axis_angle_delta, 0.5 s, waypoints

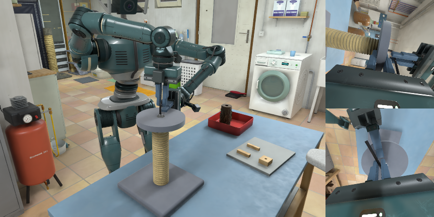R 566 -97 320, -3 -3 -100, 78 62 -4, 9. L 558 -81 273, 64 -77 0, 0 0 100, 18. Base. Camera 1216 -467 587, -81 46 -36, 50 86 -1

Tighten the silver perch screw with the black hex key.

right position: 0.4 0.2 0.0; rotation: 0.18 -0.34 0.92 3.0; gripper: 0.0
left position: -0.1 -0.2 0.0; rotation: -0.19 -0.71 0.68 0.9; gripper: 0.0
base: 0.0 0.0 0.0
